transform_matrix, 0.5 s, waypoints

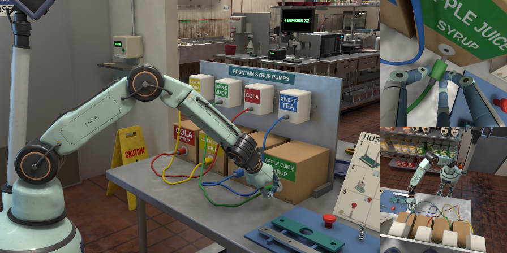R 673 -159 56, 61 17 -77, 26 -96 -1, 13, tips 0 -33 145, 4 2 146, -5 2 146. Camera -120 -1171 655, 42 86 -28, 90 -44 -1
matrix: 0.745 0.264 0.613 0.673 0.199 -0.965 0.174 -0.159 0.637 -0.008 -0.771 0.056; gripper: 0.013; thumb: 0.000 -0.033 0.145; index: 0.004 0.002 0.146; middle: -0.005 0.002 0.146

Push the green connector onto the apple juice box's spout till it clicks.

matrix: 0.748 0.289 0.598 0.693 0.222 -0.957 0.186 -0.153 0.626 -0.007 -0.780 0.056; gripper: 0.034; thumb: 0.000 -0.003 0.132; index: -0.031 -0.018 0.110; middle: 0.030 -0.018 0.110
